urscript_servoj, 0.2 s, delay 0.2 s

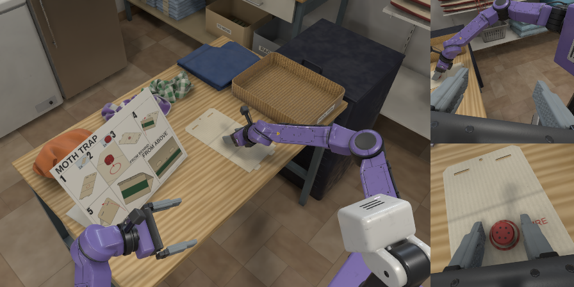R joints 107 54 52 76 61 35 40, 717 -428 822, 72 -10 -69, -14 -99 0, 52. L joints 89 49 112 93 128 89 -105, 462 65 1104, -32 -90 -30, -87 40 -27, 94. Torso joints 625. Base. Camera 95 362 1921, 44 -49 -75, -74 -67 1
servoj([1.8592, 0.9474, 0.9111, 1.3346, 1.0634, 0.6065, 0.7026]) # right
rq_move(113) # right
servoj([1.5528, 0.8524, 1.9470, 1.6164, 2.2407, 1.5595, -1.8344]) # left
rq_move(0) # left
set_torso([0.625])
set_base([0.000, 0.000, 0.0000])

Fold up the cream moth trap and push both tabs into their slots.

servoj([1.9273, 0.9668, 0.9086, 1.3721, 1.0913, 0.6653, 0.6416]) # right
servoj([1.5439, 0.9008, 1.9469, 1.6622, 2.2493, 1.4718, -1.7414]) # left
